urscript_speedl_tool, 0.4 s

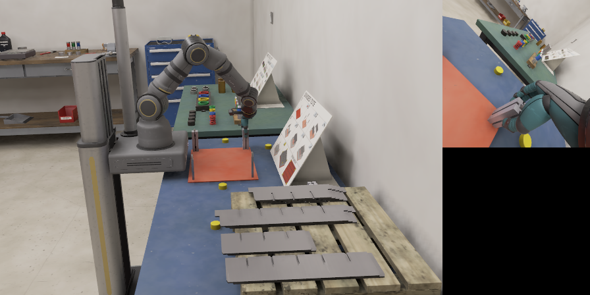R 85 592 1921, 0 100 -1, -2 1 100, 29, tips 12 18 105, 20 59 106, 5 59 106. Base. Camera 1444, -1 32 95, 100 3 0

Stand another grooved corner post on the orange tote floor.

speedl(in_tool([0.001, -0.001, 0.001, 0.00, 0.00, 0.00]), a=5)
rq_move(123)
set_thumb([0.000, -0.006, 0.000])
set_index([0.000, 0.007, 0.000])
set_middle([0.000, 0.007, 0.000])
set_base([0.000, 0.000, 0.000])
